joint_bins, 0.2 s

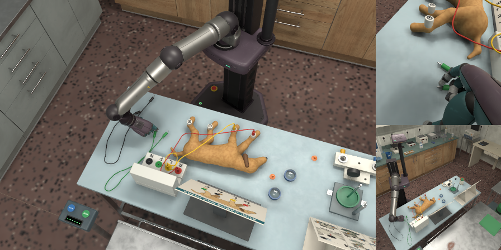R joints 5 77 -20 43 -142 -92 63, 593 -68 28, -31 -21 -93, -20 97 -15, 46, tips 15 5 124, 15 89 124, 7 43 74, -10 40 66, -21 39 60. Torso joints 705. Camera 1026 688 1547, -32 -35 -88, -64 77 -7

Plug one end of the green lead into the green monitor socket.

134 142 135 94 135 100 142 123 128 128 128 128 128 128 128 128 128 128 128 128 128 128 128 128
